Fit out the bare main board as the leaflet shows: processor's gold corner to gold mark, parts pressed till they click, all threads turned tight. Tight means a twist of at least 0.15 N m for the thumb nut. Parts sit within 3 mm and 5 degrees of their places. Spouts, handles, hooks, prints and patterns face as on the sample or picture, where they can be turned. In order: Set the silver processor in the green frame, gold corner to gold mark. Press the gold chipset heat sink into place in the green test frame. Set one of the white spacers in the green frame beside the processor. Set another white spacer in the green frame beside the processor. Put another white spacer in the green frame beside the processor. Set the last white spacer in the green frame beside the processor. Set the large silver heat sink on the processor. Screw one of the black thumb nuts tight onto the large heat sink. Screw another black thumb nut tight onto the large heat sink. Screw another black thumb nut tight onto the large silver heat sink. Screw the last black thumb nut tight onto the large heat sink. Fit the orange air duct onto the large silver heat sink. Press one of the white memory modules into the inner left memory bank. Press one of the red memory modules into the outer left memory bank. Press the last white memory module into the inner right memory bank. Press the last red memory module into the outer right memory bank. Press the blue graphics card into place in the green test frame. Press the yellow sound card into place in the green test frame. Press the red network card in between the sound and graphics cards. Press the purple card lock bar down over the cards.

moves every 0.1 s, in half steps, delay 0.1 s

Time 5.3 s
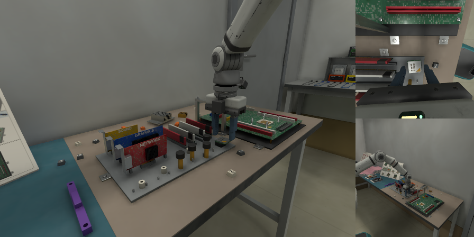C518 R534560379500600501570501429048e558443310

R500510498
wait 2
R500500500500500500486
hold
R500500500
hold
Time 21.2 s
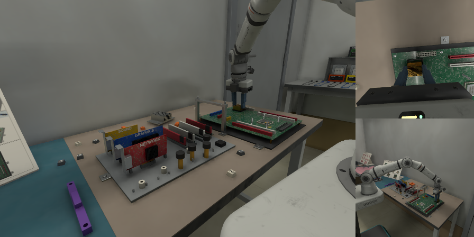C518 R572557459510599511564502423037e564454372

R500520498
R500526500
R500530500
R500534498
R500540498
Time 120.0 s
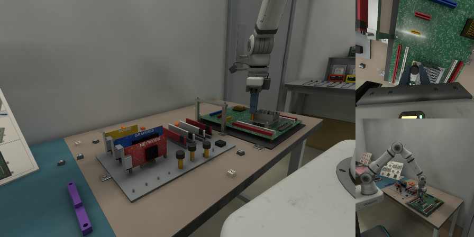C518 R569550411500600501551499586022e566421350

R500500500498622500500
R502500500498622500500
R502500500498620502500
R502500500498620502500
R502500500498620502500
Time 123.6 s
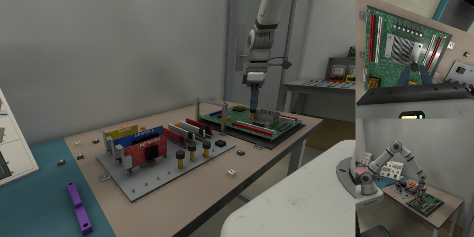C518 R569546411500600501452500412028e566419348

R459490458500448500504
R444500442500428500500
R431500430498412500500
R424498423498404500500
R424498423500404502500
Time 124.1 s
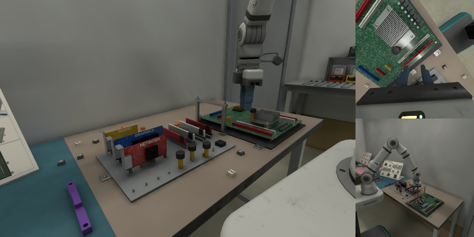C518 R557543399500600501503501400032e559412340

R424500423500404502500
R424500423500402500500
R424500423500402500500
R424500423500404502500
R426500425498406502500
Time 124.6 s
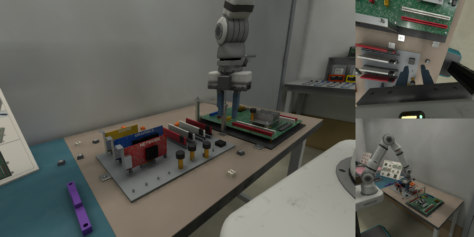C518 R536543378500600501581500442032e548406329

R431504430500410500500
R443518444500428500500
R459532458500448502500
R477532477498470502500
R491524491498488500500
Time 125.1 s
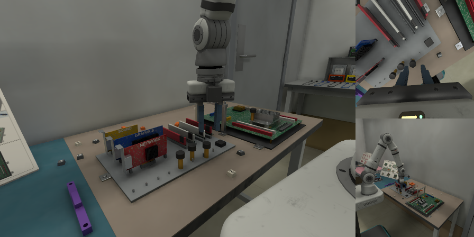C518 R519547360500600501599500514032e539405323

R498512498500496500500
hold
hold
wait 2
R500502500
R498508502
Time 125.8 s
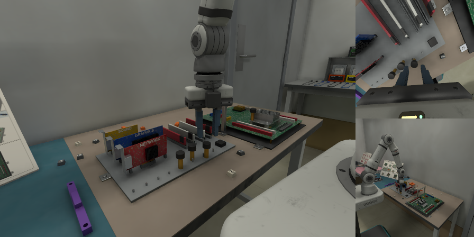C518 R518550360500600501599500517032e537407326

R498518502500500502500
R498526502
R500528500
R500528500
R500520500
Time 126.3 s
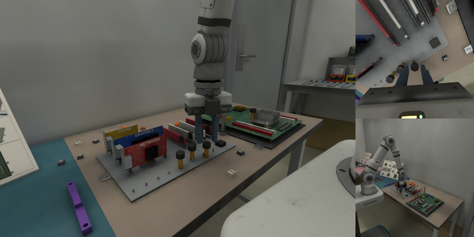C518 R518555360499600501599501517032e534410330

R500512500
hold
hold
R500500500500500500486
hold
hold
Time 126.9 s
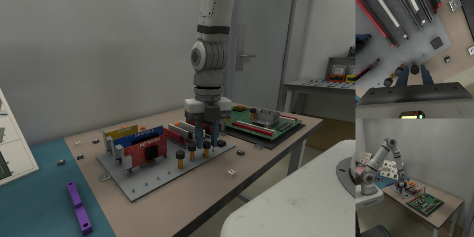C518 R518558360499600501599501517032e533412333

hold
hold
hold
R500498500500500500495
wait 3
R500492500
R502480500
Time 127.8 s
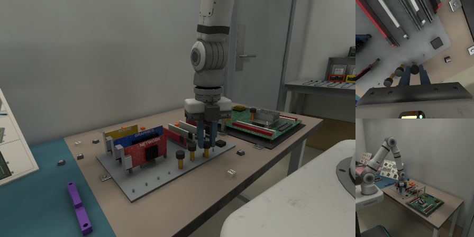C518 R518558360499600501599501517022e533412332

R506454503500496500500
R515430510500486500500
R537422525500466500500
R559430541500448500500
R581454556498428500500
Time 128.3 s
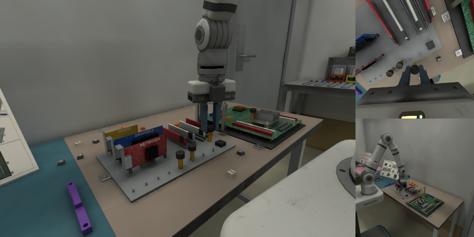C518 R520547362499600501597501525022e541404323

R594478566498414500500
R601494573500408498500
R603500573500406498500
R605502571500406498500
R605502573502406500500
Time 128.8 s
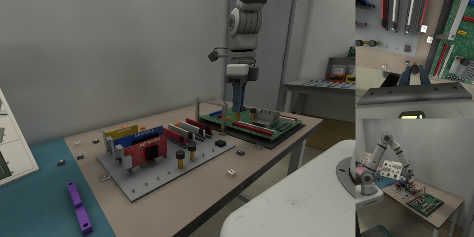C518 R544538378499600499556501583022e555404327

R605502573502404500500
R605502573502404498500
R603502573502406498500
R603502573502406498500
R599504570502410500500
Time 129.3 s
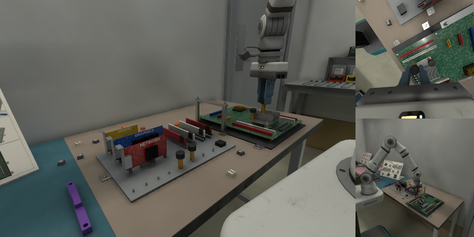C518 R574538399500600500463500593022e568411338

R590508565502418500500
R568524550502436500500
R546538533502456498500
R524536517502476498500
R509524507
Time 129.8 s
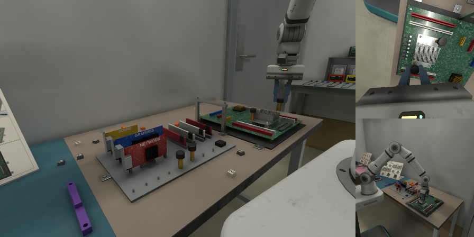C518 R595543414500600501414500551022e579421348

R500510500500498500500
hold
R500500500
R500500500
hold
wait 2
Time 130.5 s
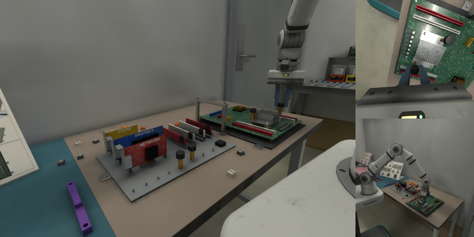C518 R597546415500600501412500547022e580423350

R500500500
R500504500
hold
R500504500
R500506500
R500508500
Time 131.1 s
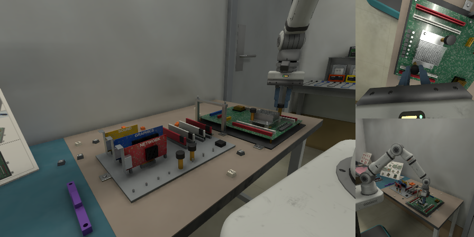C518 R597547415500600501412500547022e580424350

R500508500
R500506500
R500504500
hold
hold
R502504500500550500500
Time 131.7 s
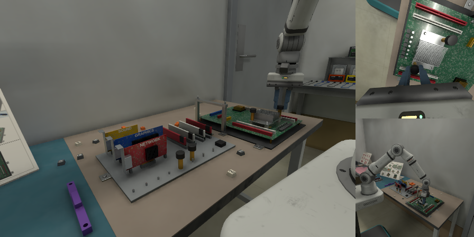C518 R596548415500600501412500547022e580425351

R502504500500600500500
R502504500500618500500
R502504500500620500500
R502504500500622500500
R502504500500622500500
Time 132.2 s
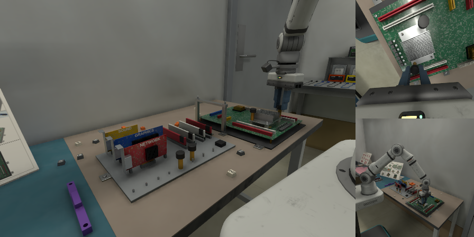C518 R596548415500600501472499596022e580425351

R502504498500622500500
R502504498500622500500
R502504498500622500500
R502504498500622500500
R502504498500622500500
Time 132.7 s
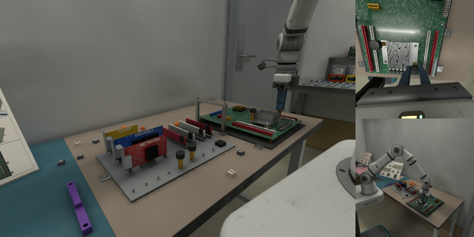C518 R596548415500600501575499567022e580425351

R500504498500622500500
R500504498500622500500
R500504498500620500500
R500504498500620500500
R500504498500622500500
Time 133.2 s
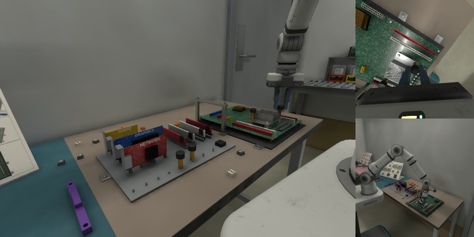C518 R596548415500600501596500472022e580425351

R500504498500622500500
R500504498500622500500
R500504498500622500500
R500504498500622500500
R500504498500622500500
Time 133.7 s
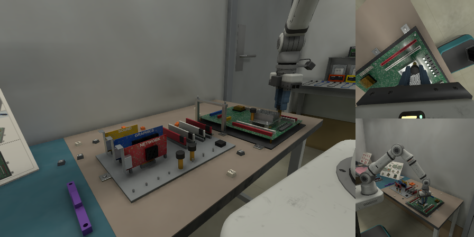C518 R597548415500600501517501401022e580425351

R500504500500622500500
R500504500500622500500
R500504500500620500500
R500504500500620500500
R500504500500614500510
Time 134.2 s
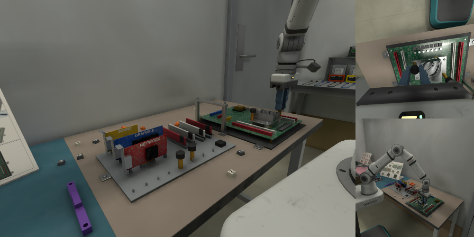C518 R597548415500600501413501451022e580425351

R500504500500572500508
R500504500500528500500
hold
R500498500500492500500
R500498500500450500500
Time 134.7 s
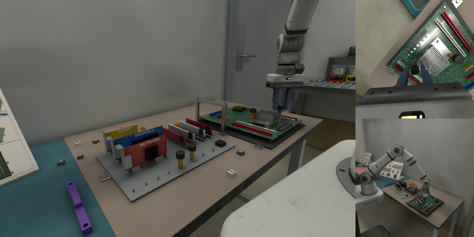C518 R597549415500600501400500504030e580425351

R500500500500406500500
R500500500500384500500
R500500500500378500500
R500500500500378500500
R500500498500380500500
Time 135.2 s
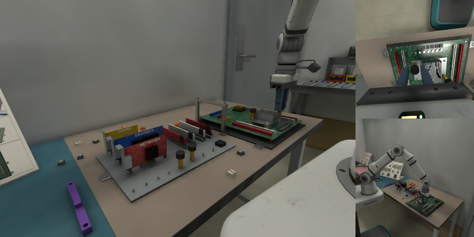C518 R597549415500600501421501439030e580425351

R500500498500380500500
R500500500500380500500
R500500500500380500500
R500500500500378500500
R500498500500378500500
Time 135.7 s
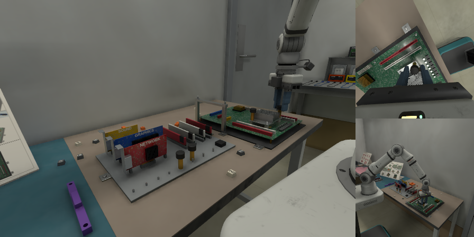C518 R596549415500600501532501405030e580425351

R500498500500380500500
R500500500500380500500
R500500500500380500500
R500500500500380498500
R500500500500380498500
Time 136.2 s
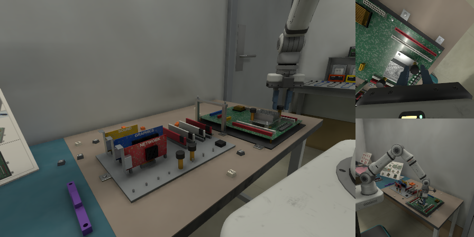C518 R596549415500600501599500488030e580425351

R500500500498378500500
R500500500498378500500
R500500500500380500500
R500500500500380500500
R502500500500380500500
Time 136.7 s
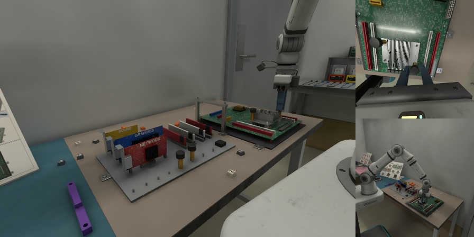C518 R596549415500600501554499584030e580425351

R500500500500380500500
R500498498500378500500
R500498498500378500500
R500500500500380500500
R500500500500388500470
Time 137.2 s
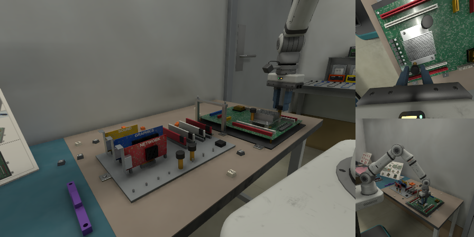C518 R597549415501600501447500585030e580425351

R500500500500430500500
R500500500500474500500
hold
hold
hold
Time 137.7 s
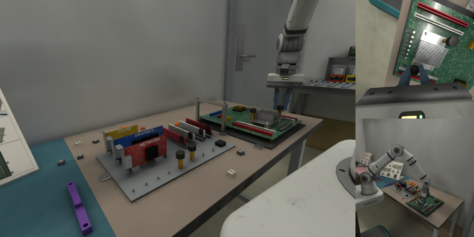C518 R596549415501600501411500545022e580425351

hold
hold
R502500500500550500500
R502500500500600500500
R502500500500620500500
R502500500500622500500
